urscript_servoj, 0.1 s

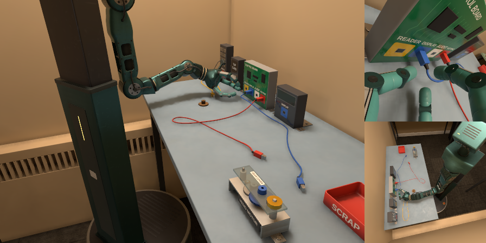R joints 23 -6 110 -27 -42 118, 412 -307 51, 10 -95 -30, -95 -18 27, 29, tips 0 -22 153, 20 11 152, -20 12 153. Torso joints 678. Base. Camera -589 -867 461, 67 60 -44, 64 -77 -6
servoj([0.3937, -0.1011, 1.9194, -0.4655, -0.7353, 2.0526])
rq_move(206)
set_thumb([0.000, -0.022, 0.153])
set_index([0.020, 0.011, 0.152])
set_middle([-0.020, 0.012, 0.153])
set_torso([0.678])
set_base([0.000, 0.000, 0.0000])

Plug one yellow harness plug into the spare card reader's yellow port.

servoj([0.3942, -0.1035, 1.9047, -0.4735, -0.7194, 2.0635])
set_thumb([0.000, -0.023, 0.153])
set_index([0.020, 0.012, 0.153])
set_middle([-0.020, 0.011, 0.153])
set_torso([0.701])
set_base([0.000, 0.000, 0.0005])
